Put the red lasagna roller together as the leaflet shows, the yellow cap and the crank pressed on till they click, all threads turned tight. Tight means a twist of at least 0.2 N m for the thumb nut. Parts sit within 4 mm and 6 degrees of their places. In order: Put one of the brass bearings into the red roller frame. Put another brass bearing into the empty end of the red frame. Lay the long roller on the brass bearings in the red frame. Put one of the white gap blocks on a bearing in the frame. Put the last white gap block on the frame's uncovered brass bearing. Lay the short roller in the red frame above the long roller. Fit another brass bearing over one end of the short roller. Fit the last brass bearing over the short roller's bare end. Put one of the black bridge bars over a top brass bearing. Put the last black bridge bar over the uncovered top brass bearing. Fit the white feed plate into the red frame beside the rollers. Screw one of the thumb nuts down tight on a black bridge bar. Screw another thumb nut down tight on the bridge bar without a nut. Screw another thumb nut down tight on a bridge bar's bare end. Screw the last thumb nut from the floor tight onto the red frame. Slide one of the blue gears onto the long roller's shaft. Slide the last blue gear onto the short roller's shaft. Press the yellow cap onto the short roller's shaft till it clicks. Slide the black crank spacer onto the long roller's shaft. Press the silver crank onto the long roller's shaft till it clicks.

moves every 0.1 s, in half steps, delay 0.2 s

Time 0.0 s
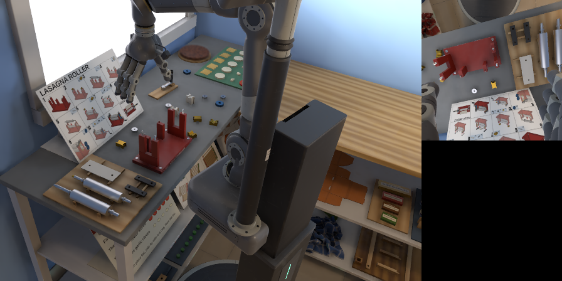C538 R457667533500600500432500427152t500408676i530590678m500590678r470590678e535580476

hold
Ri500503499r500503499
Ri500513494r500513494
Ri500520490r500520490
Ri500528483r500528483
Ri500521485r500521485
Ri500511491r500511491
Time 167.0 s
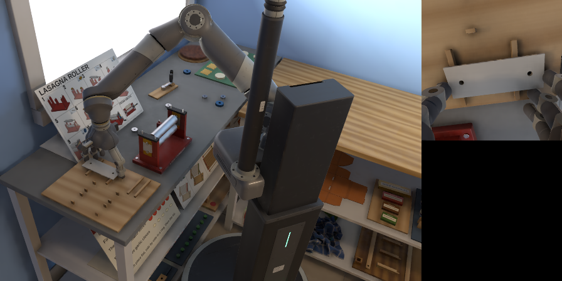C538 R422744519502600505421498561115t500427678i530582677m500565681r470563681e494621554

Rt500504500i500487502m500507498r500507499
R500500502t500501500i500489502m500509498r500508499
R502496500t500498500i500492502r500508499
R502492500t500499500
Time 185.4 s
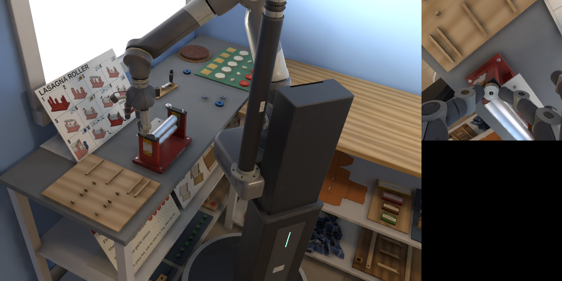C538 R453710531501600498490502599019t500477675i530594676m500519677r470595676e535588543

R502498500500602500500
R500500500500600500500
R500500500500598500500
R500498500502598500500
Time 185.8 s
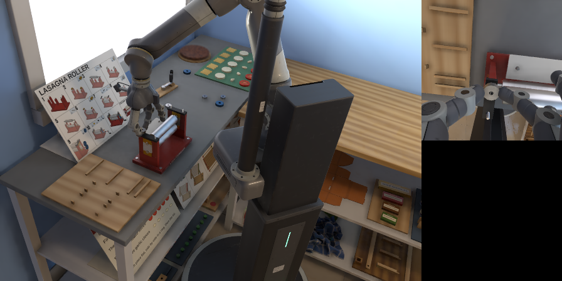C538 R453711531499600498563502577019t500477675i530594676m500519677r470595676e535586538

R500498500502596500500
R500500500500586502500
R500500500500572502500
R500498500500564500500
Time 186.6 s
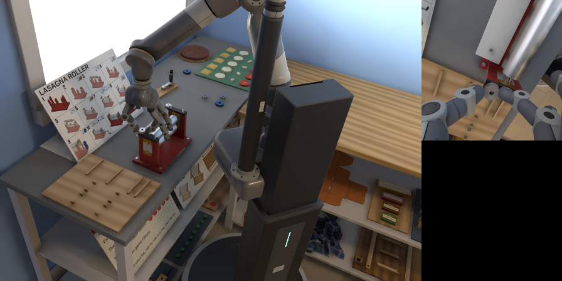C538 R453710531498600500599502490019t500477675i530594676m500520677r470595676e536585531

hold
R500498500500488500500t500505499m500494498
R500498500500472500500t500501500m500499500
R502496502500444500500t500499500m500501500
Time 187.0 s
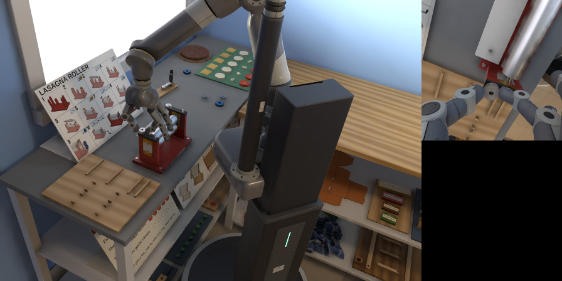C538 R453710531498600501600502493019t500477675i530594676m500520677r470595676e536585531

R502496502500418500500t500497500m500502500
R500496500498408498500t500497500m500503500
R500498500498404498500
R500500502500402500500i500504498r500504498
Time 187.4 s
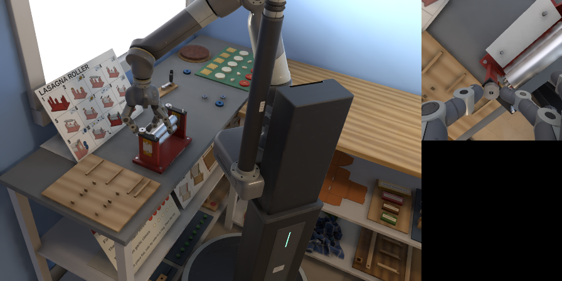C538 R453710531499600499584502555026t500474676i530594676m500523678r470595676e536585533

R500500502500402502500t500499500i500516492m500502500r500516491
R500500500500402500500t500499500i500520489r500519489
R498500500500400500500t500499500i500518488r500519488e494508527
R498500500498400500500t500499500i500513490m500501500r500515489
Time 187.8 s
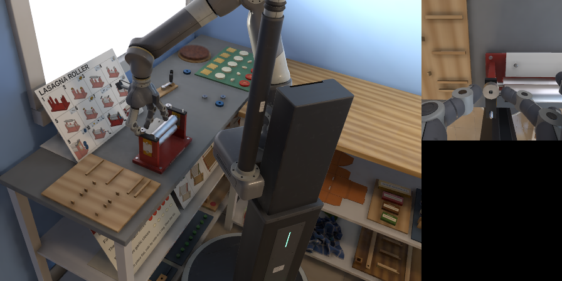C538 R453710531499600498531502595029t500473676i530608670m500525678r470608669e536586537

R500500502498400500500i500510492r500510492
R500500500500398500500i500507494r500506495
R500500500500396498500r500503497
R500500500500396498500i500502498
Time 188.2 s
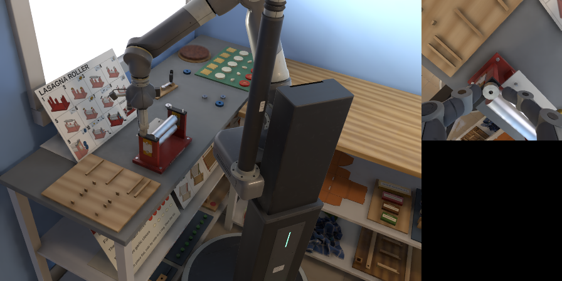C538 R452710531501600498454502589030t500472676i530622659m500526678r470623659e535588542

R498500500500394500500r500501499e497512534
R500500500500394500500
R500500500500394500500
R500500498500394500500
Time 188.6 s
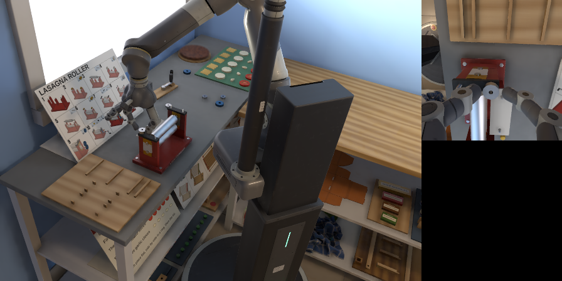C538 R452710531502600500404502527030t500472676i530624657m500526678r470625657e534590549

R500500498500394500500e498516536
R502500498500394498500
R502500500500394498500
R500500498500394500500
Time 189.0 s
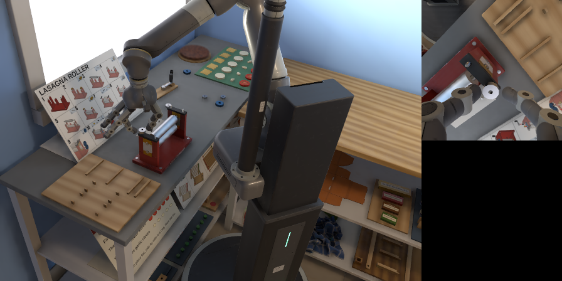C538 R452710531502600501421502438030t500472676i530624657m500526678r470625657e534593557

R500500498500394500500e500520539
R502500500500396500500
R502502500500398498500
R502500498500398498500
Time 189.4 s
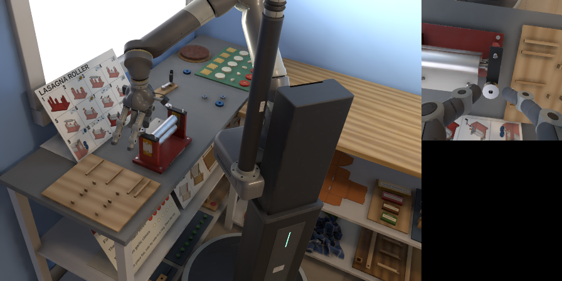C538 R452710531500600502481502402030t500472676i530624657m500526678r470625657e534597565

R502500500500398500500
R502500502500400500500e503524535
R502500500500402500500
R500502500500404500500
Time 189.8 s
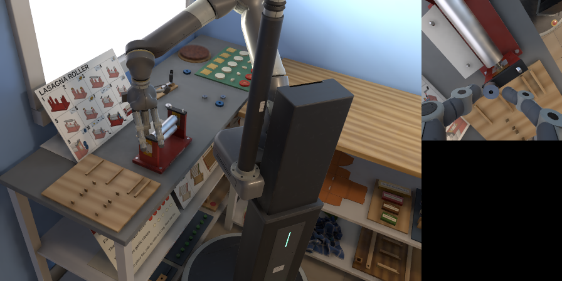C538 R453710531499600502557502418030t500472676i530624657m500526678r470625657e534602572

R500504500500404500500
R500506500500412500500
R500506502500450500500
R500502500500486500500
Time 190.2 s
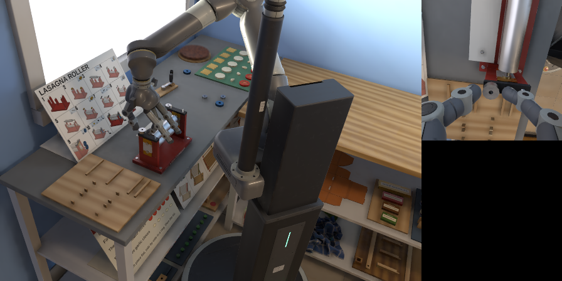C538 R453711531498600500598502481030t500472676i530624657m500526678r470625657e534607578

hold
hold
R502500502500502500500t500505500m500496500e499504504
R502500502500506500500e499504504
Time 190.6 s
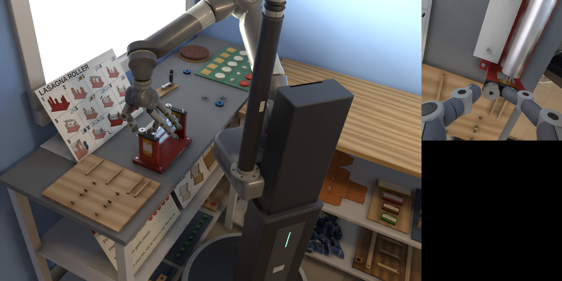C538 R453711531498600500599502483030t500472676i530624657m500526678r470625657e534607578

R502500500500512500500t500505500m500496500
R500500498500522500500t500502500m500495500
R500500498500550500500t500500499
R500500500500580500500t500502499m500499499
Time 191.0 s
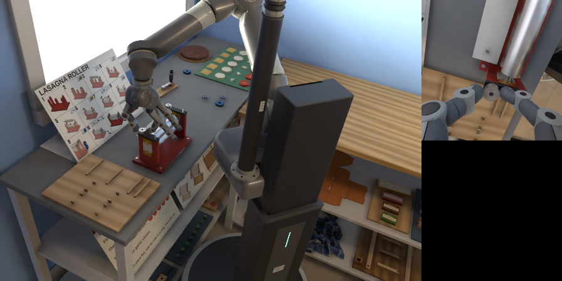C538 R453711531498600501595502469023t500475676i530624657m500521678r470625657e534607578

R500500500500596500500t500506498i500498502m500495498r500498502e500480473
R500498498500600500500t500509497i500495505m500489496r500493506
R500498498500600500500t500510497i500493506m500487495r500493506
R500498500500600500500i500492506m500488496r500492506e496480471
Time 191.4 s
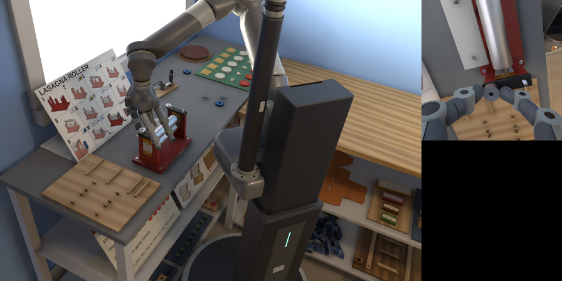C538 R453711531499600502557502418020t500477676i530623659m500520677r470622659e534603572

R498498500500600500500i500492506m500489496r500492506
R498498500500602500500i500492506r500492506
R500498500500604500500i500492505r500492505
R500498500500604500500i500492505r500492505e500484469
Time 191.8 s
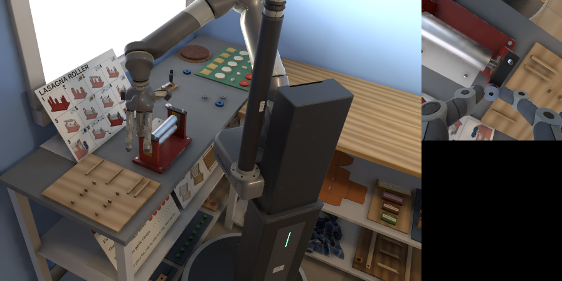C538 R453711531501600502482502402019t500477676i530613666m500520677r470613667e533598565

R500498500500604500500i500492505r500492505
R500498502500606500500i500492505r500492505
R500498502502606500500i500492504r500493504
R500498502502606500500e502486470
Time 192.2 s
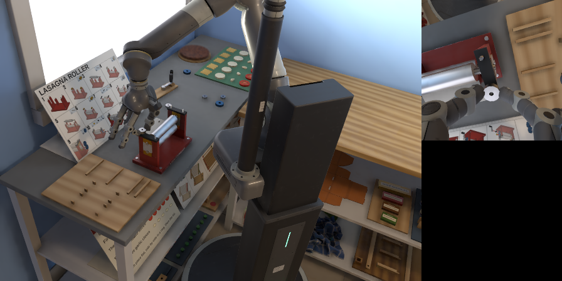C538 R452711531503600501416503446019t500477676i530603673m500520677r470603673e533594557

R500498502500608502500
R500498502500608502500i500496501r500498501
R500498502500606500500
R500498502500604500500
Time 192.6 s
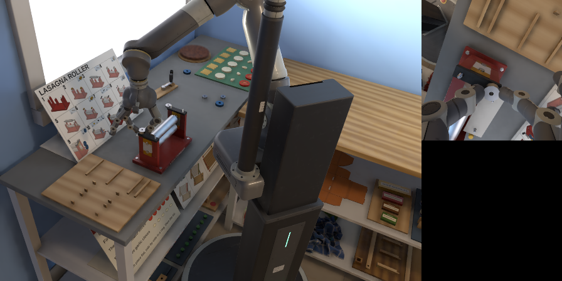C538 R452711531502600499407502535019t500477676i530595676m500520677r470598675e533591550

R502498502500604500500e503488474
R502498502500604500500
R502498502500604500500
R502498500502604500500
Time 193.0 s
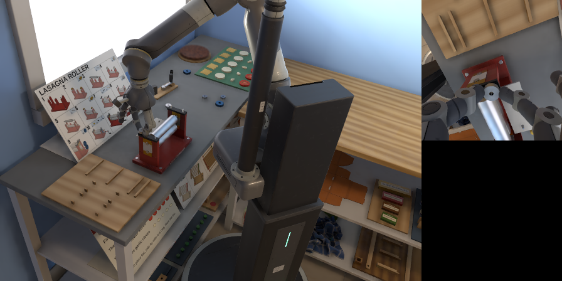C538 R452711531502600498453503588019t500477676i530594676m500520677r470598675e534588544

R502498500502602500500
R502498500500600500500
R502498500500600502500
R502498500502600500500e508494483
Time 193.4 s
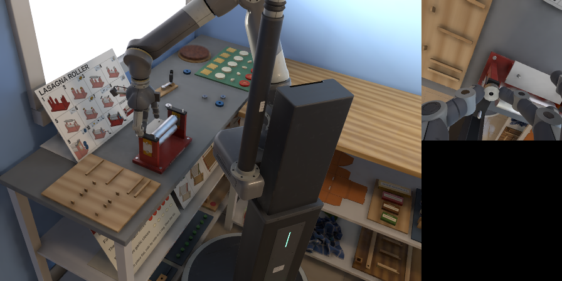C538 R453711531500600498530502595019t500477676i530594676m500520677r470598675e534586537

R502498500502596500500
R502498500500588500500
R502498500500554500500
R502498500500518500500
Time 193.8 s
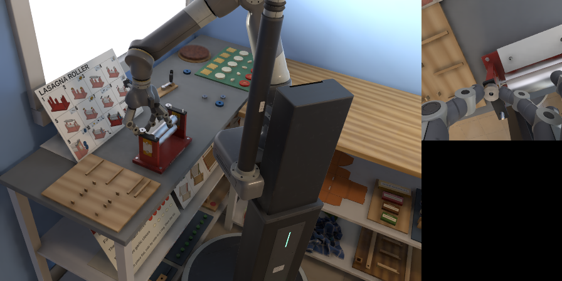C538 R453711531498600499586502551019t500477676i530594676m500520677r470598676e535586534

hold
hold
R502496500500488500500t500504499m500494498
R502496500500472500500t500501500m500499500
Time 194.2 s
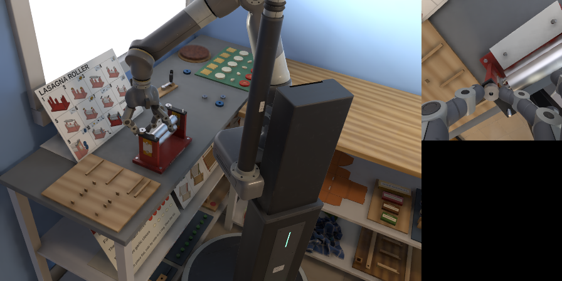C538 R453711531498600499590502543019t500477676i530594676m500519677r470598676e535585533

R502494500500442500500t500499500m500502500
R500492502500416500500t500497500m500503500
R500494502500404500500t500497499m500504499
R500500502500400500500i500502499m500503500r500502499
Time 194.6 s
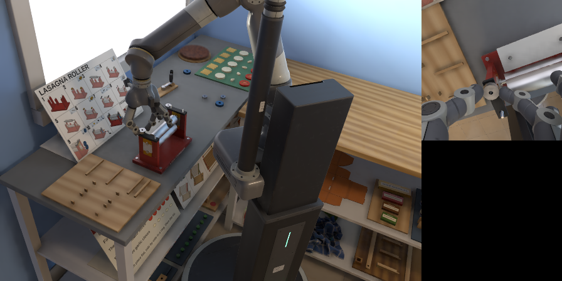C538 R453710532499600499557502582025t500474676i530594676m500522678r470598676e536586535

R500502500498400500500i500506498r500505497e496508530
R498500500498400500500t500499500i500517491r500515491
R500498500500398500500i500520489m500501500r500516490
R500500498500396500500i500519488m500501500r500516489
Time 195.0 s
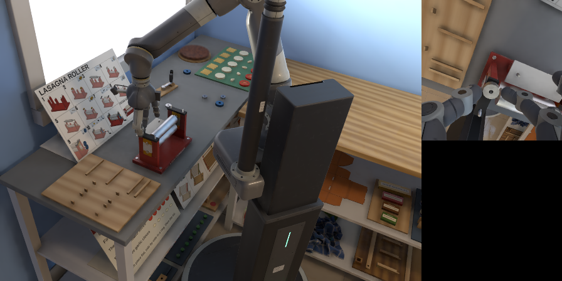C538 R452710532500600498482502598028t500473675i530605671m500524678r470607670e535587540

R498500500500396500500i500514490r500513490
R498500502500396498500i500508493r500509492e495512534
R500500500500396498500i500505496r500506495
R500500498500396500500i500503497
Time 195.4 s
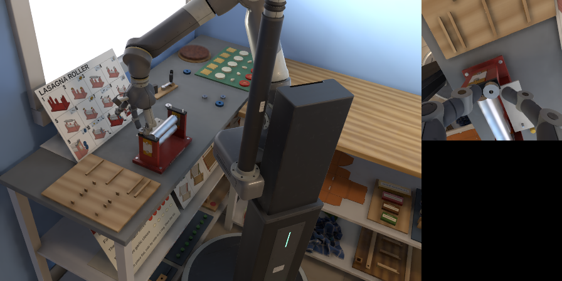C538 R452710531502600499422502563029t500473676i530622660m500525678r470621660e534589546

R500500498500396500500
R500500498500394498500m500501500e496516538
R500500498500394498500
R500500500500396500500
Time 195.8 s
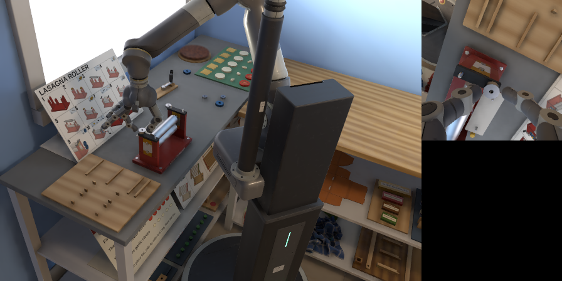C538 R452710531502600501401502486030t500472676i530624657m500525678r470625657e534592553

R500500498498396500500
R502500498500396498500
R502500500500396500500e500520537
R502500500500396500500
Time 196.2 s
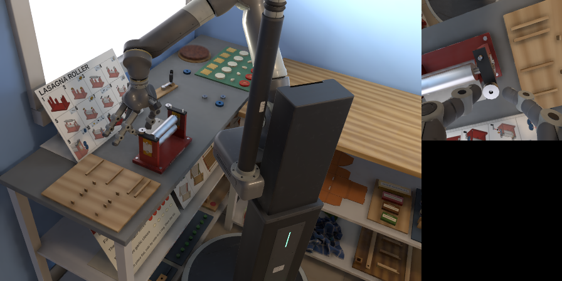C538 R452710531501600502443503418030t500472676i530625657m500526678r470624657e534595560

R502500500500394500500
R500500498500396500500
R502500500500400498500
R502500500500400498500e499524535
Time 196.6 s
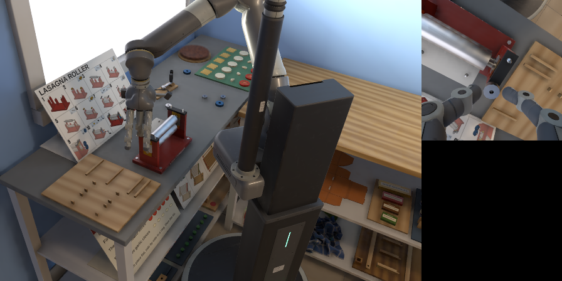C538 R453710531499600502521502402030t500472676i530625657m500526678r470624657e534599568

R500500500500400500500
R500502502500400500500
R502504500500402500500
R502506500500410500500e498526530
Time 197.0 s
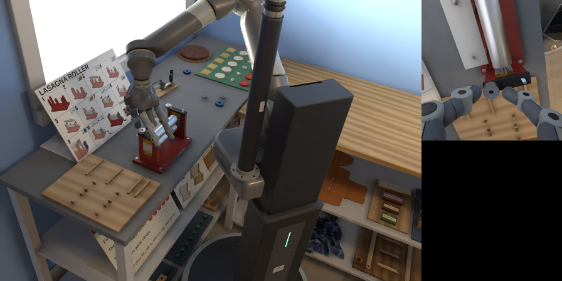C538 R453710531498600501584502445030t500472676i530625657m500526678r470624657e534605575

R500504502500442500500
hold
R500500498
hold
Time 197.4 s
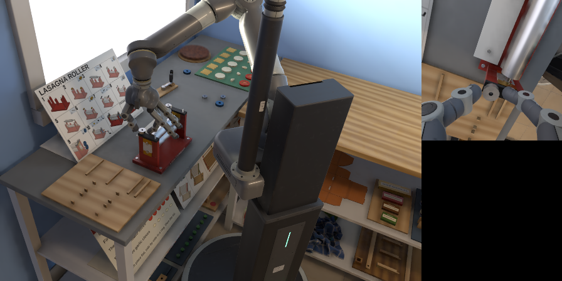C538 R453711531498600500599502487030t500472676i530625657m500526678r470624657e534608579

Rt500503500m500498500
R500500500t500504500m500496500
R500500498500504500500t500504500
R500500498500510500500t500504500m500496500
R500500500500520500500t500499500m500496500
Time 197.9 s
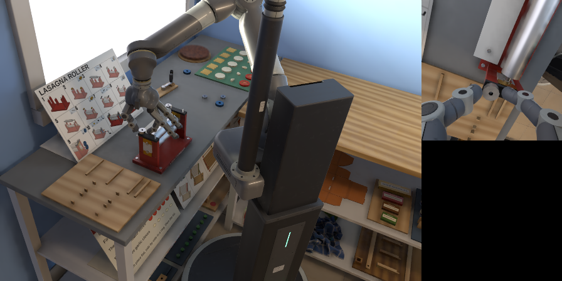C538 R453711531498600500599502486026t500475676i530625657m500524678r470624657e534608579

R500500500500548500500m500496500
R502500500500580500500t500501500m500501500
R500500500500594500500t500505499i500498502m500496499r500499501
R498500498500598500500t500508498i500493506m500491497r500494505e500480473
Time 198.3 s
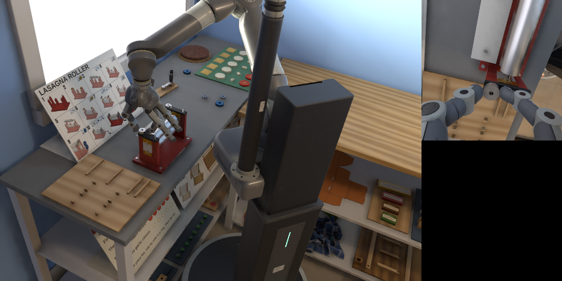C538 R453711531499600501587502450023t500474676i530625657m500521678r470624657e534605576

R500500498500600500500t500510497i500493506m500486495r500493506
R500498500502600500500i500492506r500492506
R500498500502600500500t500509497i500492506r500492506e498480471
R500498500500602502500i500492506r500492506
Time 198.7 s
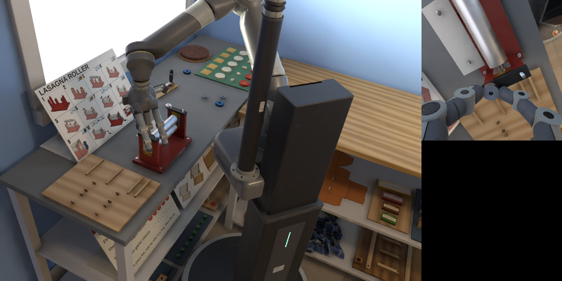C538 R453711531500600502537502407019t500477676i530619662m500519677r470619662e533600569

R500498500500604502500i500492505r500492505
R500498500500604500500i500492505r500492505
R500498500500604500500i500492505r500492505
R500498500500604500500i500492505r500492505e500484471
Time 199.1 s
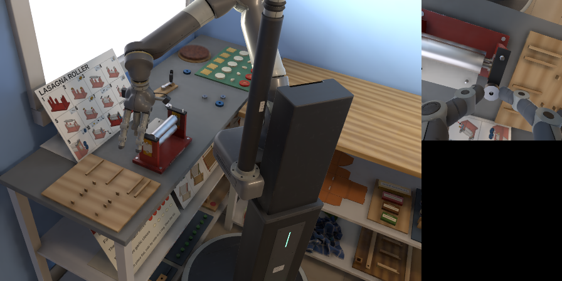C538 R452711531501600502450503414019t500477676i530607670m500519677r470608670e533596561

R500498500500606500500i500492504r500492504
R500498500500608500500
R500498500500608502500
R500498500500606502500i500496501r500496501
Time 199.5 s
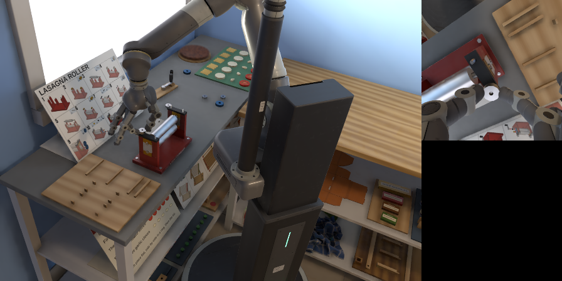C538 R452711531503600501405503468019t500477676i530599675m500519677r470599674e533593554

R500498502500606500500e503488474
R500498500500606500500
R502498500500604500500
R502498500500604500500
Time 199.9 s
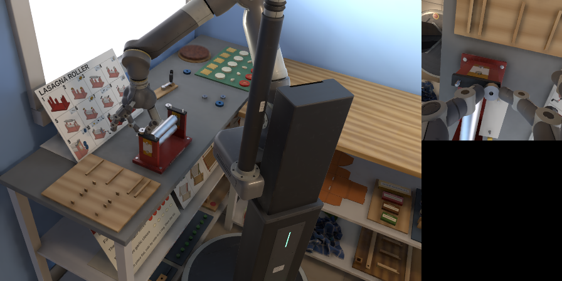C538 R452711531503600499413503549019t500477676i530594676m500519677r470594676e533590547

R502498500500606500500
R502498500502604502500
R502498500502600500500e507492479
R502498500500600500500
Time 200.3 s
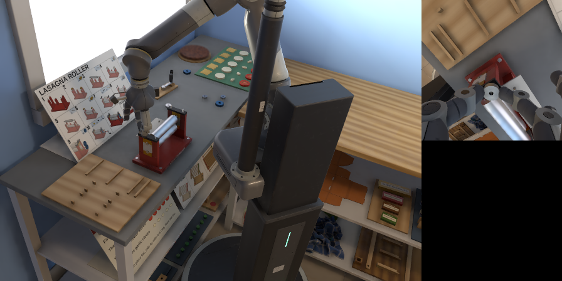C538 R453711531501600498476503597019t500477676i530594676m500519677r470594676e534587540

R502498500500600500500
R502498500502600500500
R500498500500598500500
R502496500500592502500
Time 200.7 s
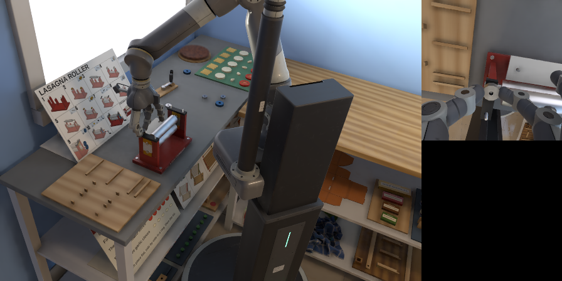C538 R453711531499600498560502580019t500477676i530594676m500519677r470594676e535586536

R502498500502558500500
R500498500500520500500
hold
hold
